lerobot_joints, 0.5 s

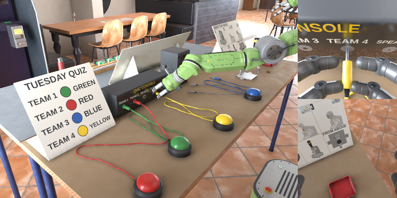R joints 52 -14 70 91 151 132 -153, 437 -521 357, 64 -30 -70, -43 -90 0, 126, tips 18 -74 147, 18 74 147, -18 74 147, -18 -74 147. L joints 37 20 36 27 49 -61 55, 669 504 51, 69 -2 -73, -2 -100 0, 19, tips 18 17 130, 18 -18 131, -18 -12 131, -18 12 131. Torso joints 737. Base. Camera 16 1352 546, 58 -68 -44, -76 -65 0
{"right_j1.pos": 52.1, "right_j2.pos": -13.8, "right_j3.pos": 70.2, "right_j4.pos": 91.0, "right_j5.pos": 151.1, "right_j6.pos": 132.0, "right_j7.pos": -152.6, "right_grip.pos": 100, "right_thumb_x.pos": 18.4, "right_thumb_y.pos": -73.8, "right_thumb_z.pos": 146.7, "right_index_x.pos": 18.4, "right_index_y.pos": 73.6, "right_index_z.pos": 146.7, "right_middle_x.pos": -18.4, "right_middle_y.pos": 73.6, "right_middle_z.pos": 146.7, "right_ring_x.pos": -18.4, "right_ring_y.pos": -73.7, "right_ring_z.pos": 146.7, "left_j1.pos": 36.8, "left_j2.pos": 20.4, "left_j3.pos": 36.3, "left_j4.pos": 27.0, "left_j5.pos": 49.2, "left_j6.pos": -60.8, "left_j7.pos": 55.2, "left_grip.pos": 15, "left_thumb_x.pos": 18.4, "left_thumb_y.pos": 17.5, "left_thumb_z.pos": 130.3, "left_index_x.pos": 18.4, "left_index_y.pos": -17.8, "left_index_z.pos": 130.5, "left_middle_x.pos": -18.4, "left_middle_y.pos": -12.1, "left_middle_z.pos": 131.2, "left_ring_x.pos": -18.4, "left_ring_y.pos": 12.3, "left_ring_z.pos": 131.2, "t1.pos": 736.9, "forward.pos": 0.0, "left.pos": 0.0, "turn_left.pos": 0.0}

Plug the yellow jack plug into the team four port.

{"right_j1.pos": 51.9, "right_j2.pos": -13.7, "right_j3.pos": 70.1, "right_j4.pos": 90.9, "right_j5.pos": 151.0, "right_j6.pos": 131.9, "right_j7.pos": -152.5, "right_grip.pos": 100, "right_thumb_x.pos": 18.4, "right_thumb_y.pos": -73.8, "right_thumb_z.pos": 146.7, "right_index_x.pos": 18.4, "right_index_y.pos": 73.6, "right_index_z.pos": 146.7, "right_middle_x.pos": -18.4, "right_middle_y.pos": 73.6, "right_middle_z.pos": 146.7, "right_ring_x.pos": -18.4, "right_ring_y.pos": -73.6, "right_ring_z.pos": 146.7, "left_j1.pos": 35.9, "left_j2.pos": 24.7, "left_j3.pos": 32.9, "left_j4.pos": 24.7, "left_j5.pos": 48.6, "left_j6.pos": -58.7, "left_j7.pos": 54.6, "left_grip.pos": 15, "left_thumb_x.pos": 18.4, "left_thumb_y.pos": 17.5, "left_thumb_z.pos": 130.3, "left_index_x.pos": 18.4, "left_index_y.pos": -17.4, "left_index_z.pos": 130.5, "left_middle_x.pos": -18.4, "left_middle_y.pos": -0.9, "left_middle_z.pos": 125.4, "left_ring_x.pos": -18.4, "left_ring_y.pos": 1.2, "left_ring_z.pos": 125.0, "t1.pos": 736.9, "forward.pos": 0.0, "left.pos": 0.2, "turn_left.pos": 0.0}
